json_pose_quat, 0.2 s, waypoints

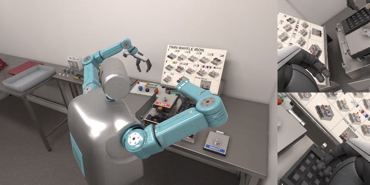R 518 -49 193, 3 2 -100, 87 50 4, 37, tips 15 21 125, 24 73 126, 6 72 125. L 489 338 292, 0 0 -100, -76 65 0, 36, tips 15 -21 124, 23 -72 125, 6 -72 125. Base. Camera -189 -718 909, 43 73 -54, 83 -55 -9
{"right": {"position": [0.518, -0.049, 0.193], "rotation": [0.005, 0.502, 0.865, 0.017], "gripper": 0.037, "thumb": [0.015, 0.021, 0.125], "index": [0.024, 0.073, 0.126], "middle": [0.006, 0.072, 0.125]}, "left": {"position": [0.489, 0.338, 0.292], "rotation": [0.001, 0.420, -0.907, 0.000], "gripper": 0.036, "thumb": [0.015, -0.021, 0.124], "index": [0.023, -0.072, 0.125], "middle": [0.006, -0.072, 0.125]}, "base": [0.000, 0.000, 0.000]}

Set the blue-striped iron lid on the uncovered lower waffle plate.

{"right": {"position": [0.530, -0.112, 0.173], "rotation": [0.002, 0.509, 0.861, 0.011], "thumb": [0.016, 0.021, 0.125], "index": [0.025, 0.073, 0.126], "middle": [0.006, 0.072, 0.126]}, "left": {"position": [0.489, 0.337, 0.292], "gripper": 0.035, "thumb": [0.016, -0.021, 0.124], "index": [0.023, -0.073, 0.125]}}
